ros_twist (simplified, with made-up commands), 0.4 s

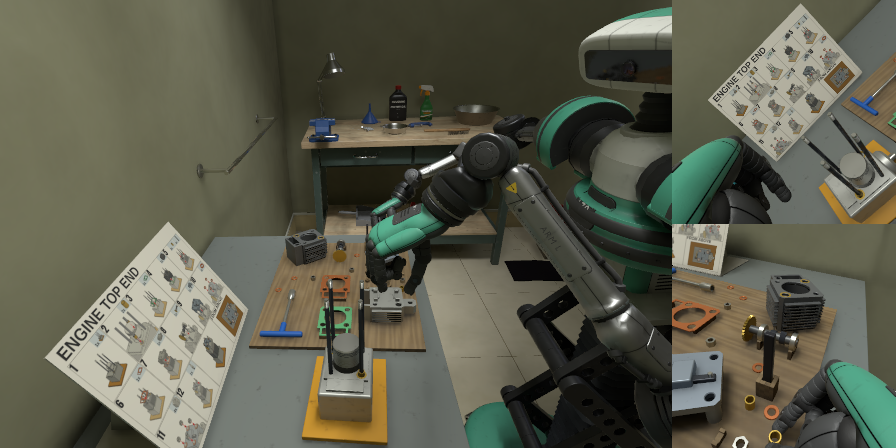R 477 -408 36, -1 51 -86, 100 3 1, 2, tips 15 33 125, 16 56 126, 6 44 68, -10 41 61, -21 40 55. L 507 246 317, -1 1 -100, -98 18 1, 12, tips 15 -28 124, 15 -65 125, 7 -44 74, -9 -40 66, -21 -39 59. Base. Camera 559 709 646, 6 -89 -44, -100 -4 -4

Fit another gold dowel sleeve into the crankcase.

right_twist: {linear: {x: 0.001, y: 0.002, z: 0.059}, angular: {x: 0.00, y: 0.00, z: 0.00}}
right_gripper: {position: 0.000}
right_thumb: {thumb_x: 0.000, thumb_y: 0.000, thumb_z: 0.000}
right_index: {index_x: 0.000, index_y: 0.000, index_z: 0.000}
right_middle: {middle_x: 0.000, middle_y: 0.000, middle_z: 0.000}
right_ring: {ring_x: 0.000, ring_y: 0.000, ring_z: 0.000}
right_little: {little_x: 0.000, little_y: 0.000, little_z: 0.000}
left_twist: {linear: {x: 0.000, y: 0.000, z: 0.000}, angular: {x: 0.00, y: 0.00, z: 0.00}}
left_gripper: {position: 0.012}
left_thumb: {thumb_x: 0.000, thumb_y: 0.000, thumb_z: 0.000}
left_index: {index_x: 0.000, index_y: 0.000, index_z: 0.000}
left_middle: {middle_x: 0.000, middle_y: 0.000, middle_z: 0.000}
left_ring: {ring_x: 0.000, ring_y: 0.000, ring_z: 0.000}
left_little: {little_x: 0.000, little_y: 0.000, little_z: 0.000}
cmd_vel: {linear: {x: 0.000, y: 0.000}, angular: {z: 0.000}}
